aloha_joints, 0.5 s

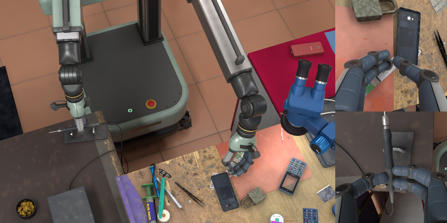R joints 17 64 5 2 -50 171, 475 -290 55, 24 -4 -97, -96 14 -24, 5, tips 0 -12 129, 12 10 131, -12 9 130. L joints 2 78 274 21 -57 80, 817 122 113, 37 -29 -88, -6 -96 29, 5, tips 0 11 145, 12 -10 146, -12 -11 147. Torso joints 647. Camera 1402 -342 1737, -46 18 -87, 34 94 1
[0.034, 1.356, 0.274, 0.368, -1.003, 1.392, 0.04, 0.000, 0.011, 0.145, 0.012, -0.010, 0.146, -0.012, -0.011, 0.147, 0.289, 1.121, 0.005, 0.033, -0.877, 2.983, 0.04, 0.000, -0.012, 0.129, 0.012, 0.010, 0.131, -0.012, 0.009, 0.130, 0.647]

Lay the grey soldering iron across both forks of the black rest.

[0.033, 1.352, 0.274, 0.371, -1.000, 1.391, 0.05, 0.000, 0.011, 0.145, 0.012, -0.011, 0.147, -0.012, -0.014, 0.149, 0.291, 1.101, 0.008, 0.037, -0.856, 2.989, 0.00, 0.000, -0.008, 0.126, 0.012, 0.006, 0.128, -0.012, 0.006, 0.129, 0.647]
